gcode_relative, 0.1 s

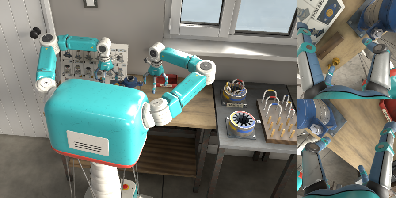R 438 -165 177, 1 2 -100, 16 -99 -2, 100, tips 0 -57 123, 95 0 109, 0 57 123, -95 0 109. L 401 111 180, -1 0 -100, 15 -99 0, 100, tips 0 57 123, 96 0 109, 0 -56 123, -97 0 108. Camera -933 -469 1247, 74 18 -65, 25 -97 2

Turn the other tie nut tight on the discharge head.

T1 G91 G1 X3.2 Y11.8 Z0.5 A0.0 B0.0 C0.0 S100.5
T2 G91 G1 X-2.7 Y-10.8 Z-0.2 A0.0 B0.0 C0.0 S100.5
